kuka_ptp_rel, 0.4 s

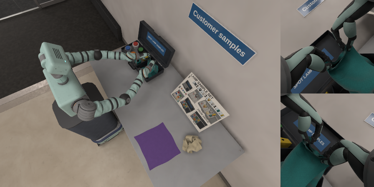R joints 57 10 -26 49 10 -19 35, 740 -39 150, 60 24 -76, 73 22 65, 0, tips 13 29 105, 18 42 105, 5 42 106. L joints 64 19 -52 49 -5 -20 78, 740 37 149, 60 -24 -76, -73 22 -65, 0, tips 13 -37 102, 17 -47 105, 4 -46 104. Torso joints 296. Base. Camera 180 -656 1207, 23 37 -90, 82 -57 -2

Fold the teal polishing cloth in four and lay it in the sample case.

R: PTP_REL {A1 4.15, A2 -2.81, A3 0.90, A4 -13.32, A5 -4.77, A6 10.69, A7 -1.79}
R: GRIP(0.2)
L: PTP_REL {A1 0.26, A2 -7.46, A3 10.52, A4 -13.85, A5 -17.80, A6 10.34, A7 0.88}
